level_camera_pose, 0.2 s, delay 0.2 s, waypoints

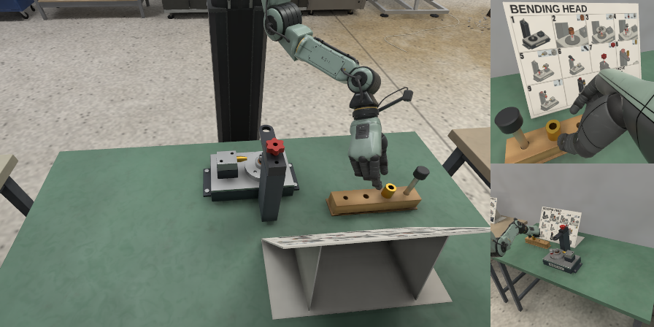R 380 571 483, 46 84 -29, -53 0 -85, 25, tips 19 25 149, 19 87 150, 8 53 90, -13 49 80. Base. Camera 677, 1 73 68, 100 -2 0
R595643371546584471447500415025t500500500i500500500m500500500r500500500 B500500500

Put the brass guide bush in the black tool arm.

R603651367546584471447500415025i500499499 B500500501
